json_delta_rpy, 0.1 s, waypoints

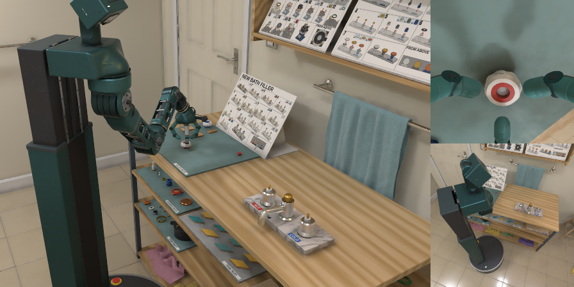R 147 528 46, 0 0 -100, -60 -80 0, 48, tips 0 -33 137, 28 16 137, -28 16 137. Base. Camera 735 -1223 899, -23 88 -42, 97 26 1

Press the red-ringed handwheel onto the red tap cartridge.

{"arm": {"position": {"x": -0.2, "y": -0.2, "z": -12.2}, "rotation": {"roll": 0.1, "pitch": 0.0, "yaw": 0.0}, "thumb": {"thumb_x": 0.0, "thumb_y": -0.6, "thumb_z": 0.0}, "index": {"index_x": -0.2, "index_y": -0.3, "index_z": 0.7}, "middle": {"middle_x": -0.3, "middle_y": 0.0, "middle_z": 0.1}}}
